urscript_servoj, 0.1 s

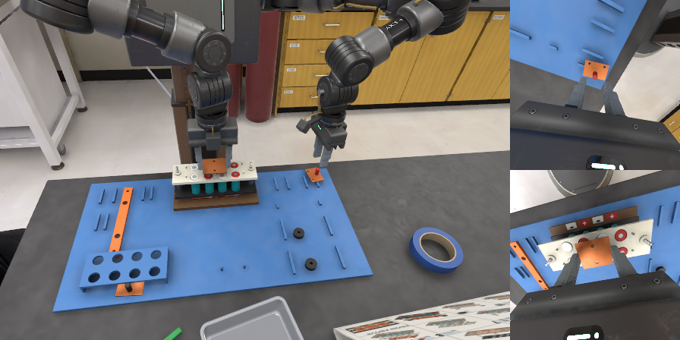R joints 105 -7 -113 106 -62 8 22, 409 28 120, 0 0 -100, 1 100 0, 57. L joints 103 49 -125 133 -65 -11 -93, 376 320 82, 0 0 -100, -99 -14 0, 31. Torso joints 839. Base. Camera 1005 12 662, -71 14 -69, 15 99 5
servoj([1.8337, -0.1292, -1.9770, 1.8427, -1.0820, 0.1352, 0.3870]) # right
rq_move(122) # right
servoj([1.7949, 0.8502, -2.1788, 2.3192, -1.1431, -0.1836, -1.6159]) # left
rq_move(183) # left
set_torso([0.839])
set_base([0.000, 0.000, 0.0000])

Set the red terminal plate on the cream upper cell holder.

servoj([1.8161, -0.1297, -1.9843, 1.8319, -1.0767, 0.1291, 0.3853]) # right
rq_move(144) # right
servoj([1.7455, 0.8378, -2.1838, 2.2858, -1.1256, -0.2129, -1.6375]) # left
